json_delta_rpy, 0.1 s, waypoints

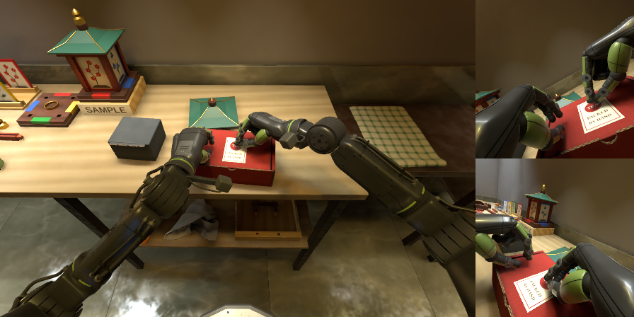R 529 -10 89, 5 59 -80, 78 48 40, 0, tips 15 44 122, 25 51 126, 6 54 127, -10 41 60, -22 40 55. L 512 77 89, 59 -19 -79, -80 0 -60, 11, tips 16 -36 123, 24 -61 125, 6 -61 125, -10 -41 66, -22 -39 59. Base. Head 0 50. Camera 97 -1 539, 64 0 -77, 0 -100 0

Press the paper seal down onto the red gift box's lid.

{"right": {"position": {"x": -42.9, "y": 1.3, "z": -6.9}, "rotation": {"roll": -0.4, "pitch": 0.7, "yaw": 0.0}, "thumb": {"thumb_x": 1.0, "thumb_y": 1.3, "thumb_z": -0.3}, "index": {"index_x": -1.1, "index_y": -4.0, "index_z": -1.0}, "middle": {"middle_x": -0.1, "middle_y": -5.1, "middle_z": -2.2}, "ring": {"ring_x": -0.4, "ring_y": 0.3, "ring_z": -0.7}, "little": {"little_x": 0.6, "little_y": 0.0, "little_z": -0.3}}, "left": {"position": {"x": -1.5, "y": 0.3, "z": -11.2}, "rotation": {"roll": 0.7, "pitch": 0.8, "yaw": 0.2}, "grip": 0.42, "thumb": {"thumb_x": -8.1, "thumb_y": 31.7, "thumb_z": 2.0}, "index": {"index_x": 0.0, "index_y": 0.1, "index_z": 0.0}, "middle": {"middle_x": 0.0, "middle_y": 0.4, "middle_z": 0.1}, "ring": {"ring_x": 0.0, "ring_y": 0.0, "ring_z": 0.2}, "little": {"little_x": 0.9, "little_y": 0.1, "little_z": 0.1}}, "base": {"forward": 0.7, "left": -0.3, "turn_left": 0.0}, "head": {"pan": -0.5, "tilt": -0.3}}
